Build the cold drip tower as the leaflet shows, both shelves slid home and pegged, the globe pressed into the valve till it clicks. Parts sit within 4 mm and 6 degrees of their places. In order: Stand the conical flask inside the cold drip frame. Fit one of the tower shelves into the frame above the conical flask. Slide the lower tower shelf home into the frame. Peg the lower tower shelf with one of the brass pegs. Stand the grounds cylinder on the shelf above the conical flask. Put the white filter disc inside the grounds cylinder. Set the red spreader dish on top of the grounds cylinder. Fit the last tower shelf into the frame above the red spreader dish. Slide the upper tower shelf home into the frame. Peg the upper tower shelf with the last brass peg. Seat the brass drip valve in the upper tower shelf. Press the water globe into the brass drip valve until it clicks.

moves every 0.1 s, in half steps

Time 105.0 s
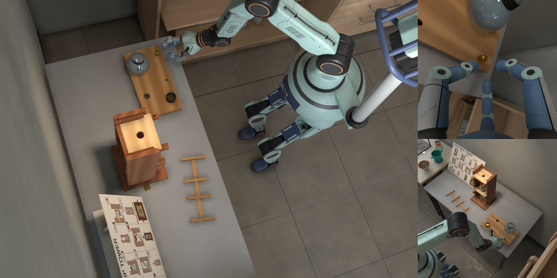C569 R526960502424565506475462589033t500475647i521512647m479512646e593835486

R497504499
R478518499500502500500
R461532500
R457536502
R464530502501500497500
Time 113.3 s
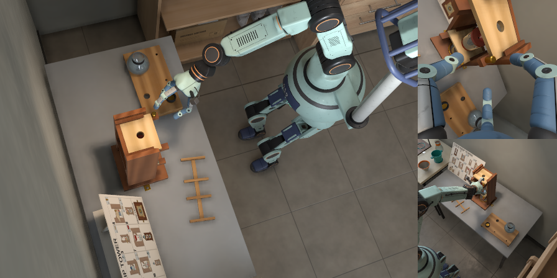C569 R522892410444569454421472555093t500444648i547527647m453527648e629800455

R548522527495502468500t500476499i524514499m476514499
R546518527495504468500
R545516525497502467500t500495499
R540514521500502468500t500497500
R533512518500504472500t500498500
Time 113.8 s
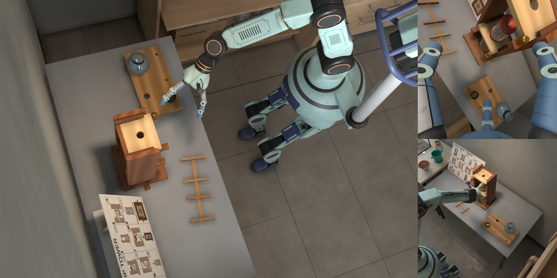C569 R536897417465581453418498557142t500418646i571541646m429541647e630799458

R523506512501504481500
Rt500501500
hold
hold
R500502500
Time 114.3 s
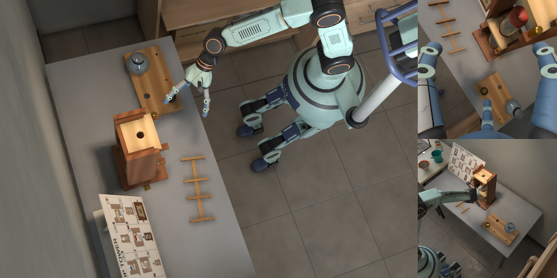C569 R539898419471584454419505559142t500418647i571541646m429541647e630799458

hold
R500500500 B505497500
B513492500
B523486500
B532480500
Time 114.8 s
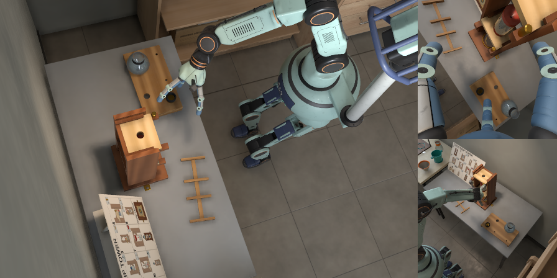C569 R531898421471584454419504559142t500418647i571541646m429541647e624799459

B541475500
B546472499
B552469499
B554468500
B556466500
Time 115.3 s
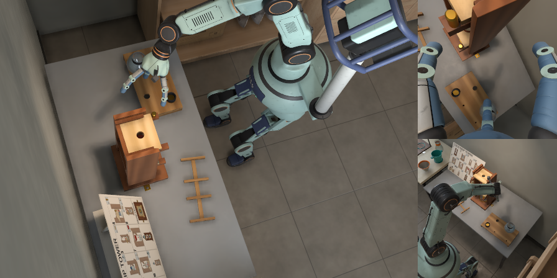C569 R499898427471584454419505559142t500418647i571541646m429541647e594799466

B553467500
B551468500
B546472500
B541475499
B534479499
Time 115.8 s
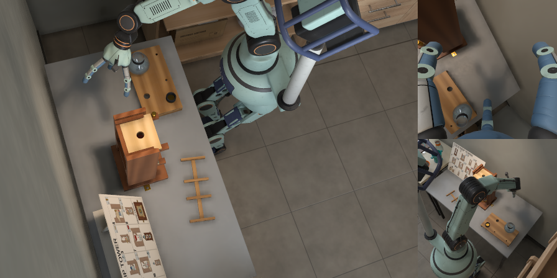C569 R469898434471584454419505559142t500418647i571541646m429541647e563799473

B525485500
B516491500
hold
hold
hold
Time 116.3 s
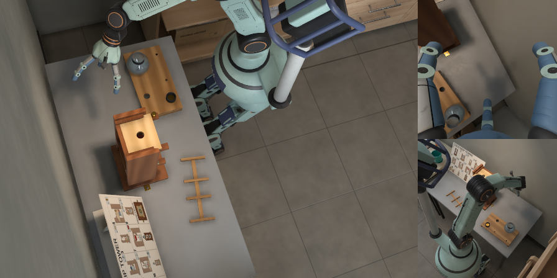C569 R463898436471584454419505559142t500418647i571541646m429541647e554799474

hold
hold
hold
hold
hold
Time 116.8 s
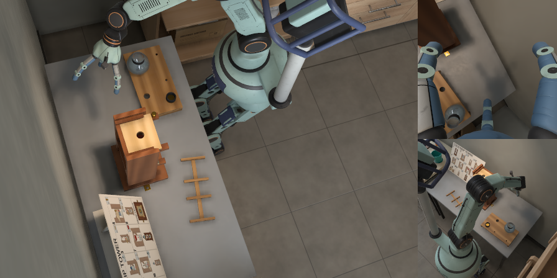C569 R463898436471584454419505559142t500418647i571541646m429541647e555799474

R489524474497500490500
R475548445492500479500
R467560431489500474500
R469566423490500471500
R474568423491500473500
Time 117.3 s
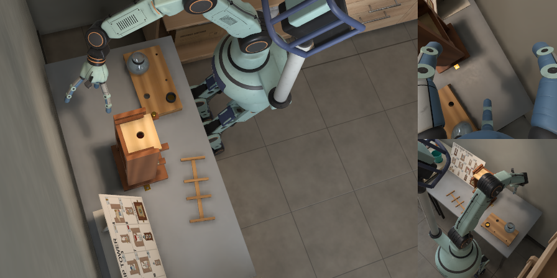C569 R457912419490585448423526558142t500418647i571541646m429541647e538811469

R480568422491500473500
R492568419492500470500
R504568419492498470500
R511568420491496468500
R516568421493496467500
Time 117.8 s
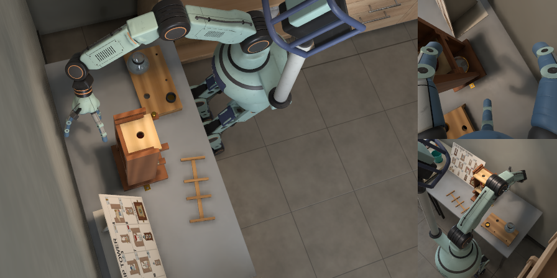C569 R457931397516580442434552554142t500418647i571541646m429541647e520834458

R521568421494498469500
R523566420493498472500
R523568420494502474500
R524568421495506475500
R535570429501508474500
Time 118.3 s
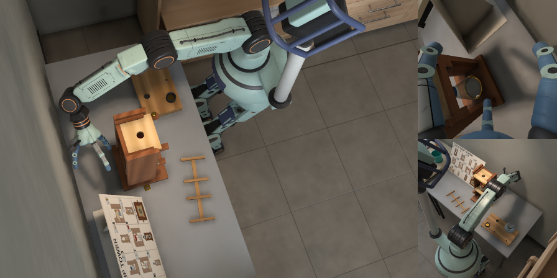C569 R466952373537570439454571553142t500418647i571541646m429541647e512866444

R544568440504508472500
R541554455508508474500
R536542470508506477500
R520520486505502488500
R505506497
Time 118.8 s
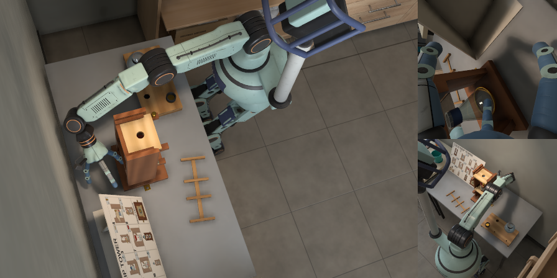C569 R474961366546567441467574559142t500418647i571541646m429541647e513878439

R500500500500500500500
R500500500
R500502500
R501512509
R504522519
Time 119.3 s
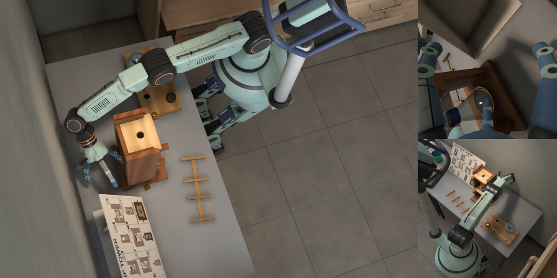C569 R474963367546567441467574559142t500418647i571541646m429541647e513878440

R505526520499500498500
R504526519
R505518513
R508510507
R508504502
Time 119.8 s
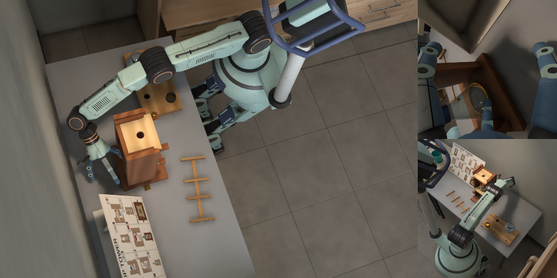C569 R476968371546566441468575558142t500418647i571541646m429541647e512879441

R504500500
R504500500
R506500499
R506500499m499500500
R506500499
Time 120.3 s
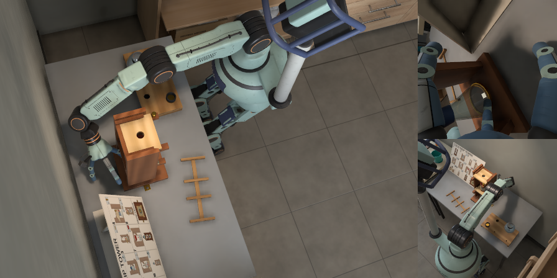C569 R477968370546566441468574558142t500418647i571541646m429541647e512877441

hold
hold
hold
R489488493
R478474485501500502500t500505500i495497500m505497499
R478468485500500504500t500512500i489494500m510494500
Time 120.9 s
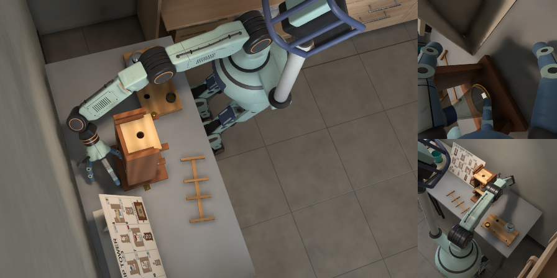C569 R475965369546567442467574559142t500420647i569540647m430540647e512878440

R478468490501500509500t500512500i490494500m510494500
R474470503502500520500t500509500i490494500m510494500
R467474519505498529500t500506500i490494500m509495500
R466476534510496533500t500505500i490494500m509495500
R468478544513496534500t500505500i490494500m509495500
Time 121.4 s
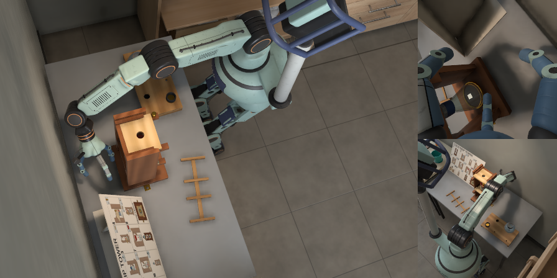C569 R467958372532577445452563561109t500435647i552530647m446531647e513865441

R471476558516500532500t500507500i490494500m509495500
R478476573521502532500t500508500i490494500m510494500
R481476578521504532500t500508500i490494500m510494500
R485476578520508530500t500508500i490494500m510494500
R486476580520510530500t500508500i496498500m509495500
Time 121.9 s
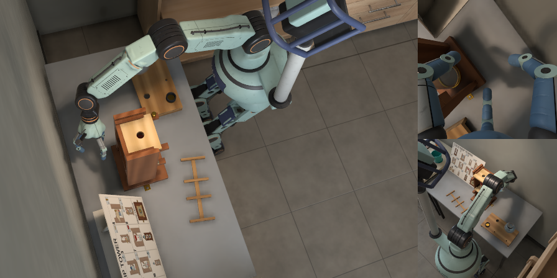C569 R460952391505591459439536571079t500446647i538522647m461523647e519842447

R488474583520508530500t500508500i495497500m505497500
R492474586518508531500t500511500m504498500
R495474586519508533500t500501499i498499499m502499499
R503474589516508532500t500511498i485491496m515491496
R509474592515506533500t500505500i499500500m501500500
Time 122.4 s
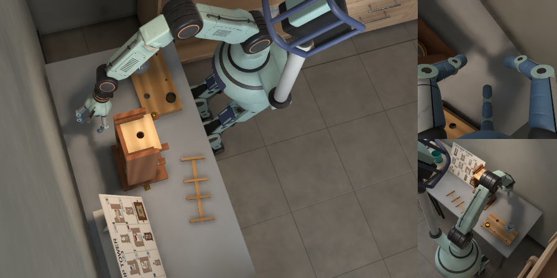C569 R457944416474593475439504579060t500457646i531518646m469518646e529823455

R516474595513504534500t500512498i489494497m511494497
R520474602514504536500t500500501i506504502m494504502
R522474601510504533500i506503501m494503501
R523476603506502534500
R523476603505500532500
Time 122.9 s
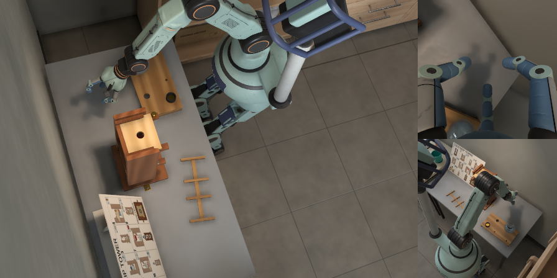C569 R462937442445582484444478580058t500462647i532518646m468518646e539810465

R523472603505500532500
R522476585503500529500
R517480564501500522500
R509488536503500512500
hold
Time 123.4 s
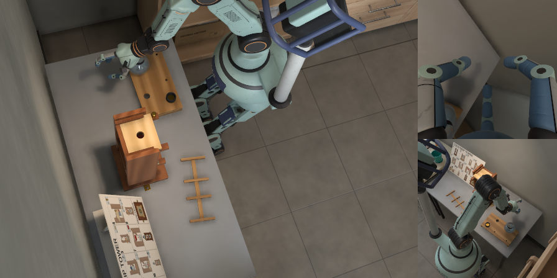C569 R467930462428568485450464579060t500462647i533519646m467519646e543806474

hold
hold
B499500500
B495503500
B486508500
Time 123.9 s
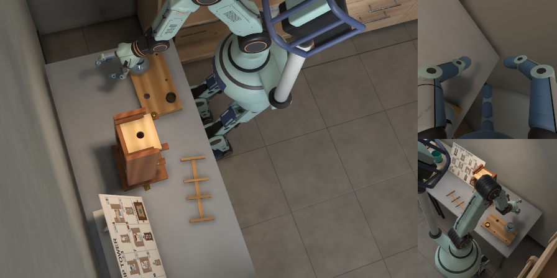C569 R467930463428568486450464579060t500462647i533519646m467519646e544806473

B476514500
B467520500
B459524501
B452528501
B448530500
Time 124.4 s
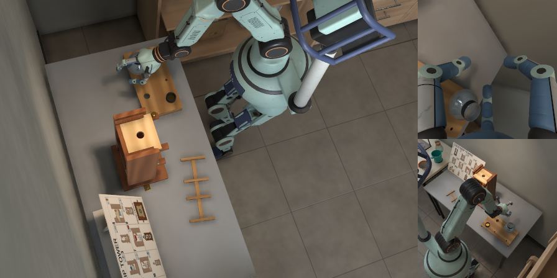C569 R489930458428568486450464579060t500462647i533519646m467519646e566806469

B446531500
B444533500
B445532501
B446531501
B450529500
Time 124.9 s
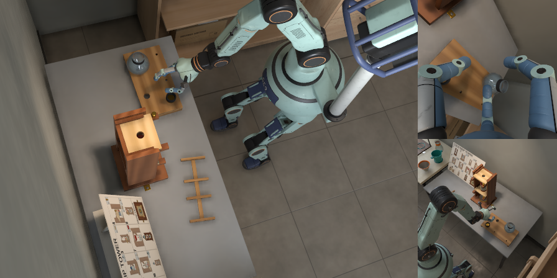C569 R524930451428568486450463579060t500462647i533519646m467519646e600806462

B456526500
B464521500
B474515500
B482510500
B492505501
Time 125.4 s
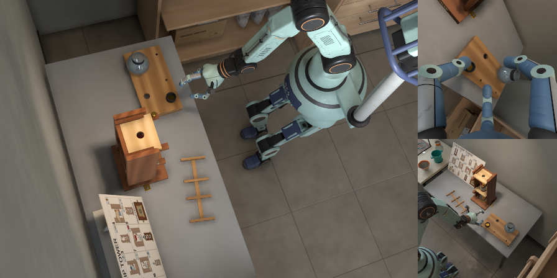C569 R545930447428568486450463579060t500462647i533519646m467519646e621806458

hold
hold
hold
hold
hold
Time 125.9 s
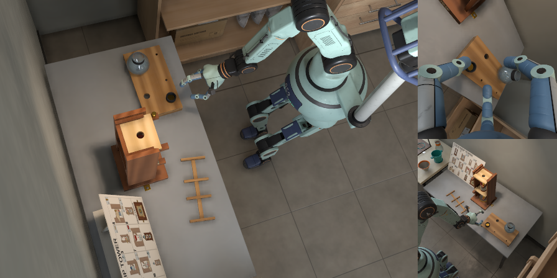C569 R545930446428568486450464579060t500462647i533519646m467519646e621806458

hold
hold
R494534510
R490570522
R488590530
